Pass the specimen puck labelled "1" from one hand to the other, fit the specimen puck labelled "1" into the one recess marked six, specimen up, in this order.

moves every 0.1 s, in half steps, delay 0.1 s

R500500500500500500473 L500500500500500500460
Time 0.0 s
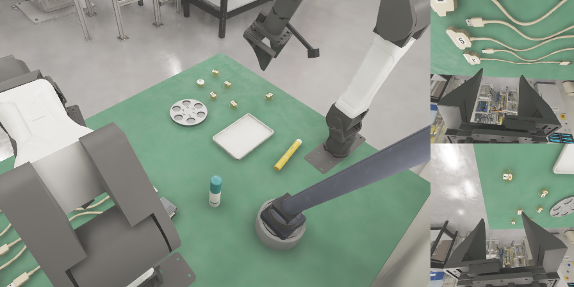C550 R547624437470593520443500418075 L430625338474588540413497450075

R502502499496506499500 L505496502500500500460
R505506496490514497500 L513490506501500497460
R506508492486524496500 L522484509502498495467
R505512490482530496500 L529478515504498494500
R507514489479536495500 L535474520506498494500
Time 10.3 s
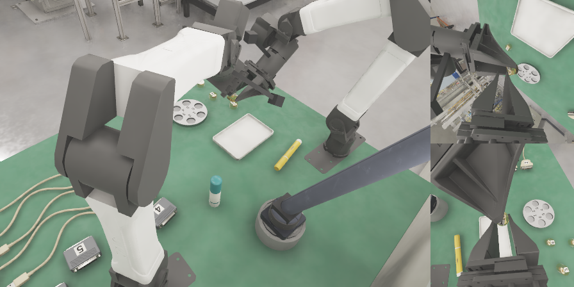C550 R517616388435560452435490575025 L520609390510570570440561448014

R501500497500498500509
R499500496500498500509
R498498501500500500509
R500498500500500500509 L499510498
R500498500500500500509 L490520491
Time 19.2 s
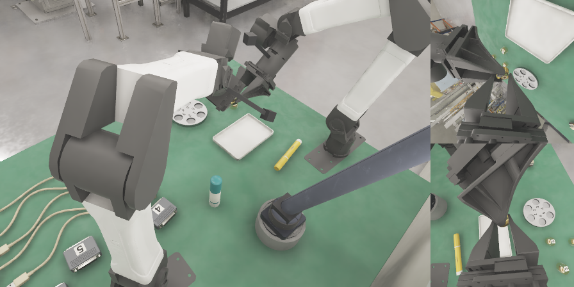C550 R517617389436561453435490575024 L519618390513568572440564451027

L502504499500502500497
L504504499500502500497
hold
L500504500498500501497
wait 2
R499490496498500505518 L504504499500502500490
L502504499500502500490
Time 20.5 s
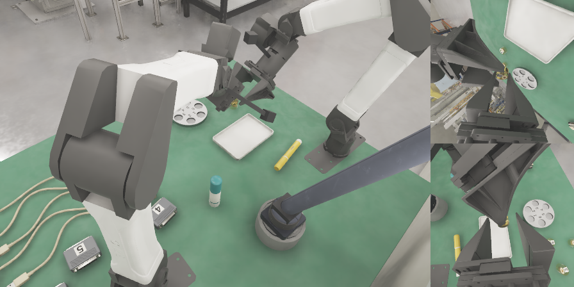C550 R517616389435560453435489576060 L519618390513568572440563451024

R526482525500514500500
R532478537500520500500 L501500504501502502500
R534476554500526500500 L494502513499508509500
R535478568500530500500 L487504524497518516500
R530482578501532502500 L476508540495524523500
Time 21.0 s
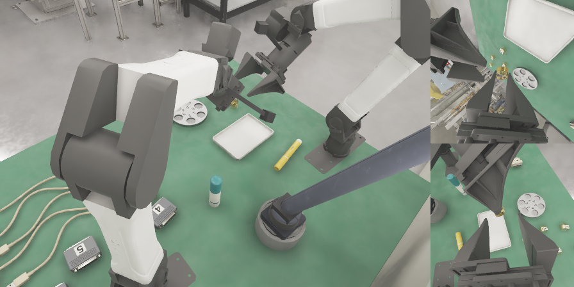C550 R524612398429560464448490585060 L518618391513569571436561453024

R527488582501532502500 L467512552495526527500
R525492582501532502500 L462516556494528530500
R526498584501534502500 L462522554492528531500
R527504577501532502500 L463526551492528531500
R530508568500528500500 L462530549492530531500
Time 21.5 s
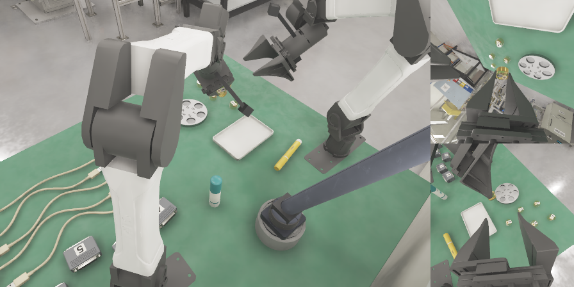C550 R531611418421560485474489596060 L510622404511575565414540468024

R527512552498522501500 L463536545492530531500
R522510539498516501500 L462544541494530530500
R514506522500510500500 L463552532493530528500
R505504509 L465556527491528529500
L475548519492524526500
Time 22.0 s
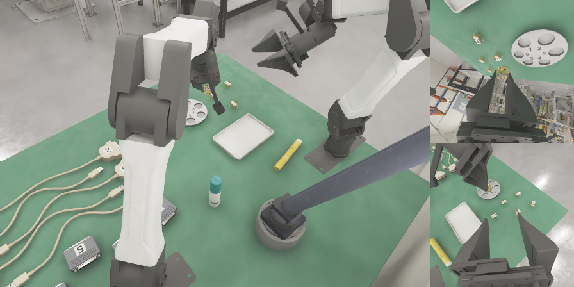C550 R536612427419559496488489599060 L501632413507581558402515491024

L484534510496518518500
L484520503498510511500
L494512502498506507500
L495508504
L493506505499500503500
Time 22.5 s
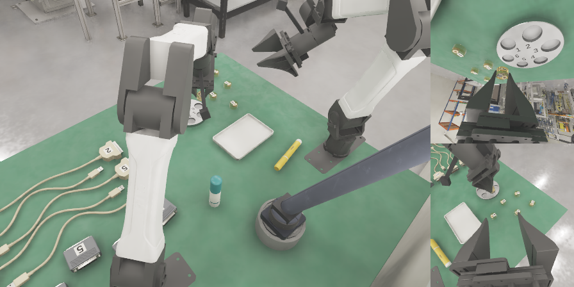C550 R536612428419559497488489599060 L498638415504584555400503502024

hold
hold
hold
L490520497502500506500
L483536495501498508500
L483540493500498506500
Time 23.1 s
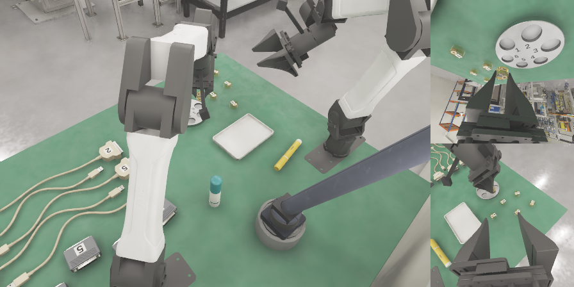C550 R536612428419559497488489599060 L497640415502583556400501502024

L495524498
L497514499
L497510497
L497512491500500500500
L495514485
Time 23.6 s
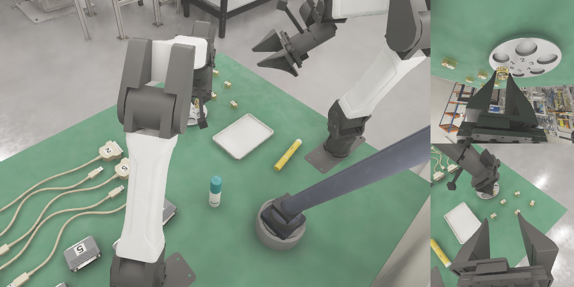C550 R536612428419559497488489599060 L497644415501583556400500502024

L495514480496500499500
L491516480490498501500
L493516486482498502500
L490516489473498501500
L494518494466500501500
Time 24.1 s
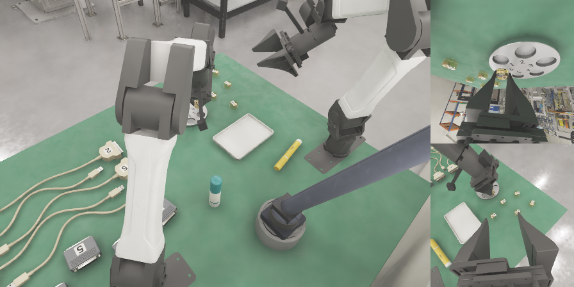C550 R536612428419559497488489599060 L496645414502585553400501501024

L493520498466498501500
L493516498475498502500
L493514498
hold
hold
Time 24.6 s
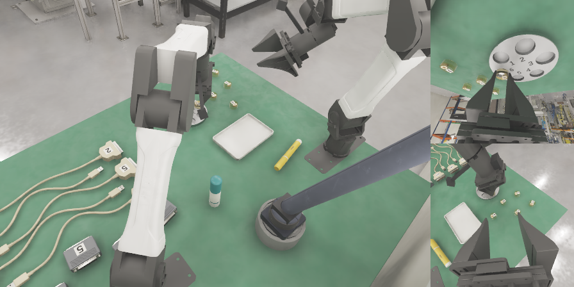C550 R536612428419559497488489599060 L496646414501592539400501502024

L494514500496498501514
hold
hold
hold
L495504498496500501507
